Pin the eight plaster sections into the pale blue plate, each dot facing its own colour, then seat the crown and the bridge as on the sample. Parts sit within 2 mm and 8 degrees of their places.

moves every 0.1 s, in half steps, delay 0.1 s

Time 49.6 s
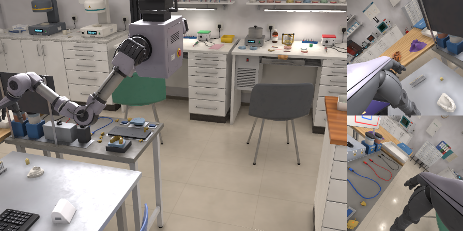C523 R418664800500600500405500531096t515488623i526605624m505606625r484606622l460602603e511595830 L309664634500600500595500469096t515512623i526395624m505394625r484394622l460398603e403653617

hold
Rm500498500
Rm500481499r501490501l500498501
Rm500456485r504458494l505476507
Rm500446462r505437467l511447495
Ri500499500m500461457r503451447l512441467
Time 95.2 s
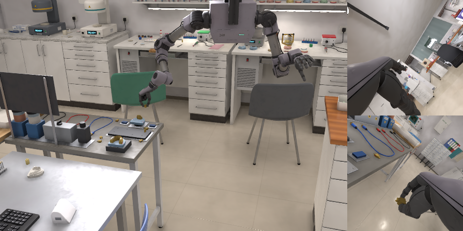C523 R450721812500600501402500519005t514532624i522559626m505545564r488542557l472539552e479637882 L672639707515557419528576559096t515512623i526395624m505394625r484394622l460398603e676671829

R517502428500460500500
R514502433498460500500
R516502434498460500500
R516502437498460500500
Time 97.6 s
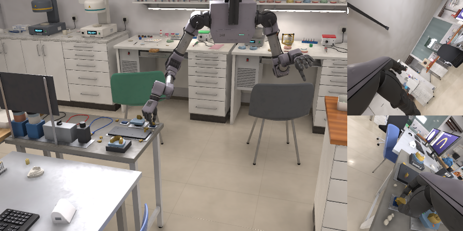C523 R464726752500600501446500416006t515531625i522559626m505545564r488542557l472539552e498664851 L672639707515557419528576559096t515512623i526395624m505394625r484394622l460398603e676671829

Ri500501500
Rt500499500
Rt500497500i500503500
Rt500496500i500506500m500499503r500499503l500499502
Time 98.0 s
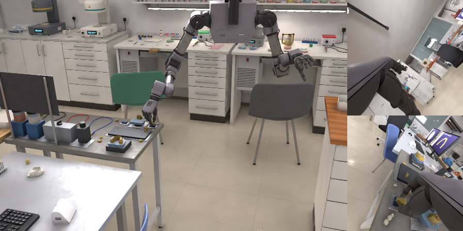C523 R464726752500600501446500416008t515529625i522561626m505545564r488542557l472539552e498664851 L672639707515557419528576559096t515512623i526395624m505394625r484394622l460398603e676671829

Rm500499506r500499505l500499504
Rt500499500m500499507r500499506l500499505
Rm500500505r500499505l500499504
Rm500500503l500499503
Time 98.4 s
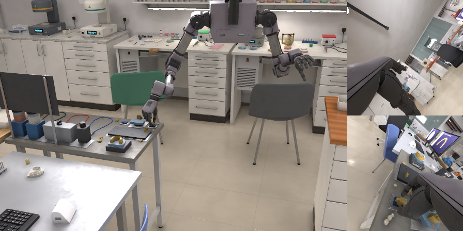C523 R464726752500600501446500416014t515526625i522566626m505543570r489541562l473538556e498664851 L672639707515557419528576559096t515512623i526395624m505394625r484394622l460398603e676671829

Rm500500502r500500502
Rl500500501
Rr500500501
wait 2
R502500498503498508500
R502500498508498517500
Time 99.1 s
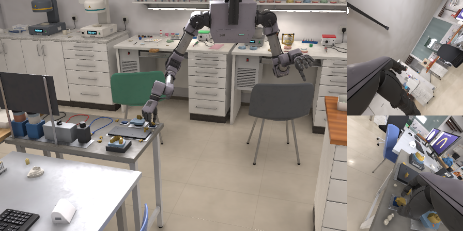C523 R464726752500600501446500416014t515526625i522567626m505543574r489540566l473538559e498664851 L672639707515557419528576559096t515512623i526395624m505394625r484394622l460398603e676671829

R506500497511498524500
R506500497514498530500
R508500497516498534500
R508502497518498536500
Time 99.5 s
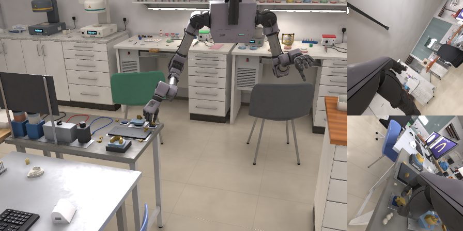C523 R464726752485599507448498415014t515526625i522567626m505543574r489540566l473538559e504668848 L672639707515557419528576559096t515512623i526395624m505394625r484394622l460398603e676671829

R508502497518496536500
R506502497516496534500
R506502497516498536500
R506504499518498536500
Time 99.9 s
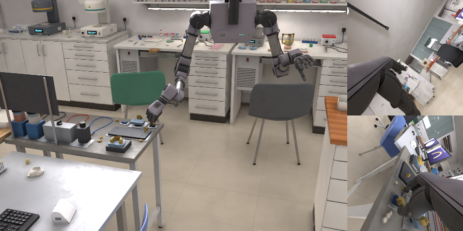C523 R465726752461590518450496413014t515526625i522567626m505543574r489540566l473538559e515671842 L672639707515557419528576559096t515512623i526395624m505394625r484394622l460398603e676671829

R508504497516498534500
R506506499516496536500
R506506499516496536500
R506506499518498534500
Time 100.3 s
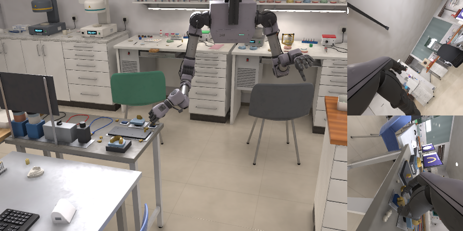C523 R465726752439575527453493412014t515526625i522567626m505543574r489540566l473538559e523673837 L672639707515557419528576559096t515512623i526395624m505394625r484394622l460398603e676671829

R506504497518498534500
R506504497516496534500
R504506500516496536500
R504508500516498536500
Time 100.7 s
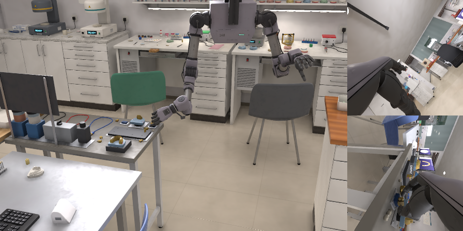C523 R466726751424556533456493411014t515526625i522567626m505543574r489540566l473538559e527673832 L672639707515557419528576559096t515512623i526395624m505394625r484394622l460398603e676671829

R504506499516498534500
R504506497516498532500
R502506498513498526500
R500504500510498519500
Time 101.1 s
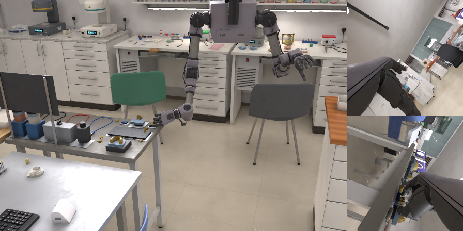C523 R467727751412528537460493409014t515526625i522567626m505543574r489540566l473538559e529672824 L672639707515557419528576559096t515512623i526395624m505394625r484394622l460398603e676671829

R500502500505498511500
R500500500
hold
Rt501503500i500497500
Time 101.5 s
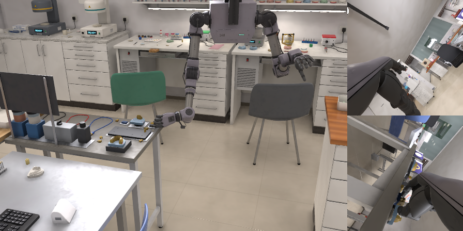C523 R467727751409519537461493408014t515526625i522567626m505543574r489540566l473538559e529671821 L672639707515557419528576559096t515512623i526395624m505394625r484394622l460398603e676671829

Rt500506500i499494500
Rt500506500i499494500
Rt500506500i499493500
Rt500506500i499493500
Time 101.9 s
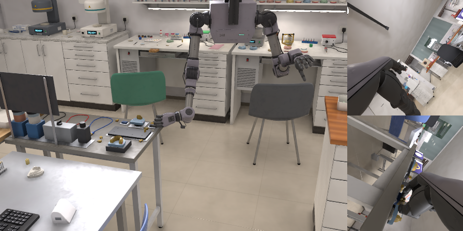C523 R467727751409519537461493408008t515530625i522562626m505543574r489540566l473538559e529671821 L672639707515557419528576559096t515512623i526395624m505394625r484394622l460398603e676671829

Rt501504499i500495498
Rt501508497i499492496m500500498r500500497l500500498
Rm500500497
Rt501510497i499490497m500500497r500500497l500500497
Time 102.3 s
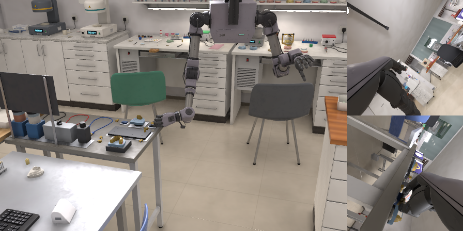C523 R467727751409519537461493408004t514532625i522559626m505543573r489540565l473538559e529671821 L672639707515557419528576559096t515512623i526395624m505394625r484394622l460398603e676671829

R500494500m500500497r500500497
R500488500
R500482500m500500497r500500497l500500498
R500482500
